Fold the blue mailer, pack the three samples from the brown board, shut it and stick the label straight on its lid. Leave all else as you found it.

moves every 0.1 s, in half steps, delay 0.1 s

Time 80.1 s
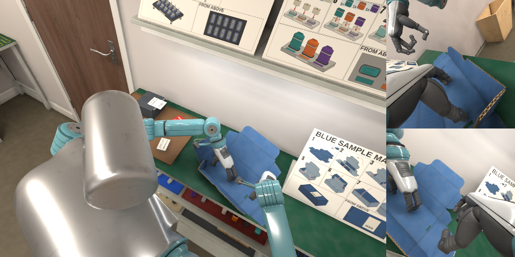C548 R565697353488599511564499577030t516516607i516578607m506543574e564677261 L539723386501600499435501576082t515502624i521406625m504406625e455679406

L497528503t500498500
hold
L493528508499498502500m500497502
L492528514499494502500t499496501
L489528522499490502500m500497502
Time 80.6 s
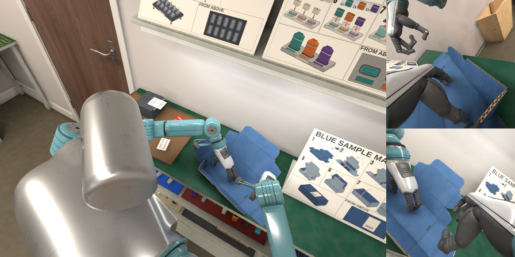C548 R565698353488599511564499577030t516516607i516578607m506543574e564676261 L539723386501600500435501576082t515503624i521405625m504407624e455679406

L488528526501488504500t500497501m499497501
L488528526499488504500t499499500m498500501
L488530526499490502500t499502500
Lt498505500m498504501
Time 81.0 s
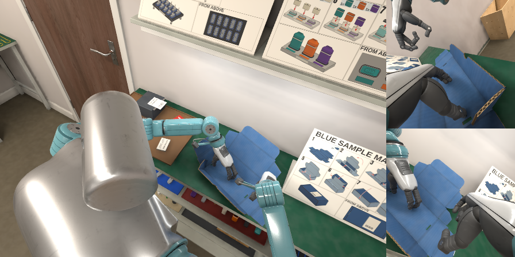C548 R565698353488599511564499577030t516516607i516578607m506543574e564677261 L538723388501600500430500572077t516495625i521405625m505401625e453679407

Lt497508499m498505500
Lt496511499m498506500
Lt496513498m498507500
Lt495514498
Lt495515498m500506500
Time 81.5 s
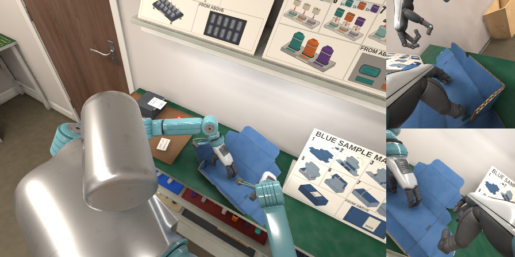C548 R565698353488599511564499577030t516516607i516578607m506543574e564677261 L538723389500600500429500570075t517494625i521405625m503403625e452679408

R501502504 Lt495515498
R500504506 Lt495514497m500506500
Lt497509498m500507501
Lm500508501
